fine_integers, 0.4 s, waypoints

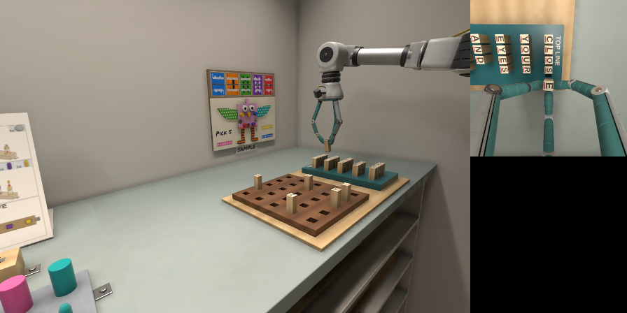R 667 -426 112, 1 -2 -100, 91 -42 2, 12, tips 0 -15 199, 12 7 199, -8 5 198. Base. Camera 183 303 258, 81 -53 -23, -56 -83 -5
66747,-42590,11234,26286,16822,-42,1246,0,-1512,19931,1164,733,19930,-769,472,19781,0,0,0

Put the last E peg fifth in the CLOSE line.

66867,-42909,11267,27030,17975,1048,0,0,-1104,19839,867,139,19831,-662,417,19781,8,14,0
